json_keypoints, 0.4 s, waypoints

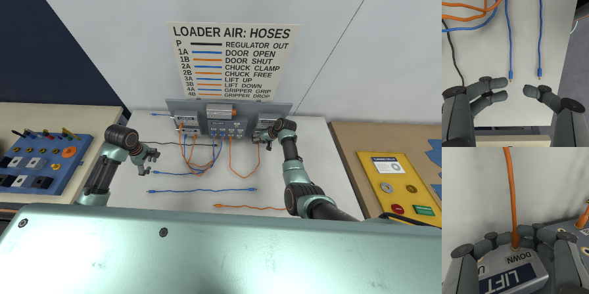R 590 -186 55, 24 29 -93, -4 96 29, 6, tips 0 -13 130, 12 9 130, -12 12 132. L 369 340 158, 0 1 -100, -100 7 0, 22, tips 0 20 130, 12 -19 131, -12 -19 131. Base. Camera 117 5 787, 50 3 -86, 6 -100 0
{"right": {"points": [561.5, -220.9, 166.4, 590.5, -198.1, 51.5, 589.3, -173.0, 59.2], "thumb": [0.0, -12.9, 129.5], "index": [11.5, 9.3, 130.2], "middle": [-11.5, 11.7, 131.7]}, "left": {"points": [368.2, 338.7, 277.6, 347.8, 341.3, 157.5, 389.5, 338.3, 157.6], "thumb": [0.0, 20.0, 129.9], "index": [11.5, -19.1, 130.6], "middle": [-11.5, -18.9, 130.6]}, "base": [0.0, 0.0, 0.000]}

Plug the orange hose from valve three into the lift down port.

{"right": {"points": [574.8, -220.4, 169.4, 604.4, -194.8, 55.5, 603.7, -175.7, 61.4], "thumb": [0.0, 5.5, 116.5], "index": [11.5, -5.2, 121.1], "middle": [-11.5, -6.3, 120.6]}, "left": {"points": [369.0, 338.5, 277.3, 348.2, 341.3, 157.3, 390.4, 338.2, 157.4], "index": [11.5, -19.1, 131.0], "middle": [-11.5, -18.8, 130.7]}, "base": [0.1, -0.1, 0.000]}
